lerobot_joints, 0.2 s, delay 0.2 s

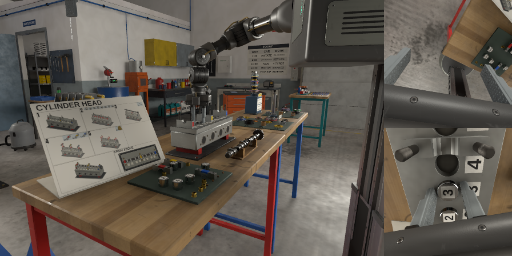R joints 89 54 -117 92 -61 -2 42, 493 -443 131, 1 0 -100, -100 7 -1, 38. L joints 131 23 -130 82 -74 40 141, 582 286 470, 0 0 -100, 0 -100 0, 110. Torso joints 932. Base. Camera 197 679 343, 27 -94 -21, -96 -28 0
{"right_j1.pos": 88.8, "right_j2.pos": 53.9, "right_j3.pos": -117.4, "right_j4.pos": 92.1, "right_j5.pos": -61.3, "right_j6.pos": -1.8, "right_j7.pos": 42.0, "right_grip.pos": 34, "left_j1.pos": 130.9, "left_j2.pos": 23.1, "left_j3.pos": -130.5, "left_j4.pos": 81.8, "left_j5.pos": -74.5, "left_j6.pos": 39.7, "left_j7.pos": 140.7, "left_grip.pos": 100, "t1.pos": 931.6, "forward.pos": 0.0, "left.pos": 0.0, "turn_left.pos": 0.0}

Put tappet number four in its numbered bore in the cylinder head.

{"right_j1.pos": 90.3, "right_j2.pos": 54.5, "right_j3.pos": -117.0, "right_j4.pos": 93.5, "right_j5.pos": -62.9, "right_j6.pos": -1.5, "right_j7.pos": 42.7, "right_grip.pos": 42, "left_j1.pos": 131.0, "left_j2.pos": 23.1, "left_j3.pos": -130.5, "left_j4.pos": 81.9, "left_j5.pos": -74.5, "left_j6.pos": 39.7, "left_j7.pos": 140.7, "left_grip.pos": 100, "t1.pos": 931.6, "forward.pos": 0.0, "left.pos": 0.0, "turn_left.pos": 0.0}
